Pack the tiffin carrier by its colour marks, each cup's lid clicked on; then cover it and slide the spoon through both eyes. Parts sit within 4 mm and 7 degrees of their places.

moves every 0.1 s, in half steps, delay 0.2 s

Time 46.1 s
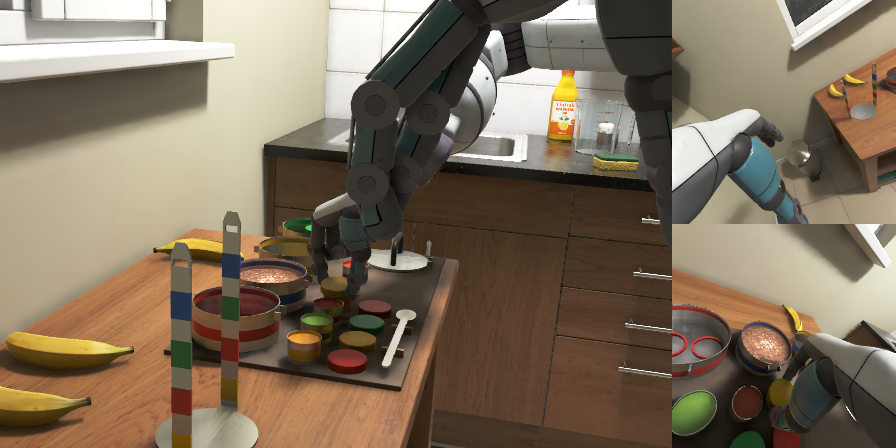C515 R505595527499600501435499576028t522524653i522590654m509555579e575504601 L525520339500600500599500489119t522514652i530370654m506370654e648490281

R500504500
R500496500
R501492502
R499492503
R498500501
R500510500
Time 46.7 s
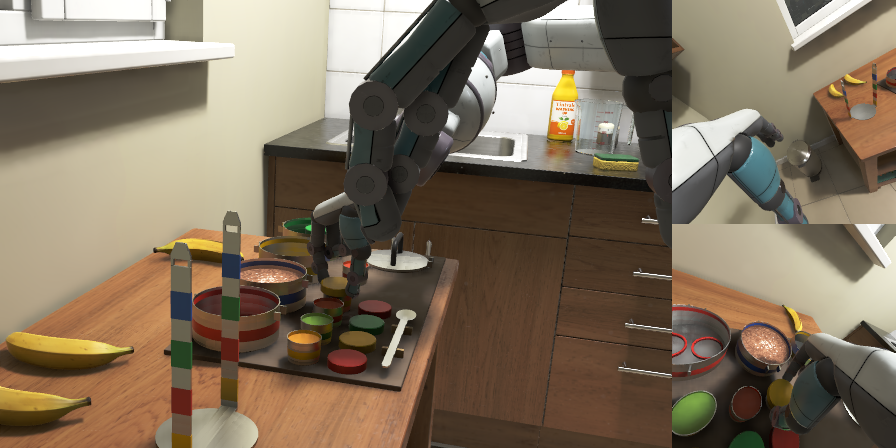C515 R505594527499600500435499576028t522525653i522590654m509555579e576504601 L525520339500600500599499489119t522514652i530370654m506370654e648490281

R500514500
R500510500
R500510500
hold
hold
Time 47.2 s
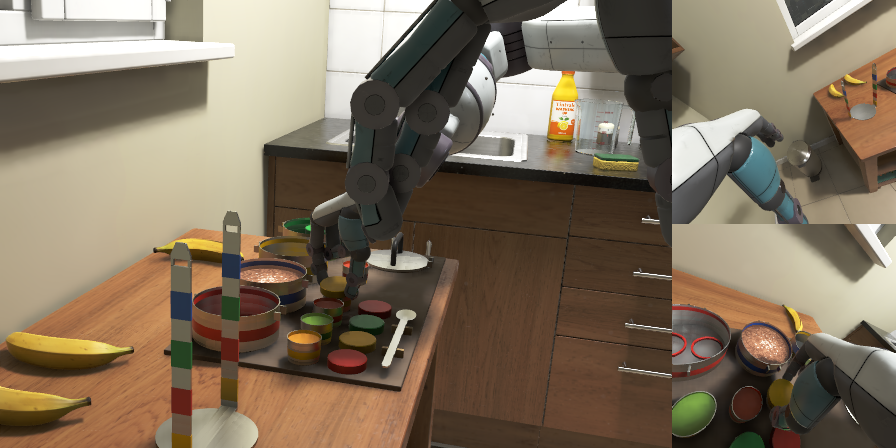C515 R505595527499600501435499576028t522525653i522590654m509555579e575505601 L525520339500600500599500489119t522514652i530370654m506370654e648490281

hold
R501502502
R501496502
R501492502
R500492500e501490502
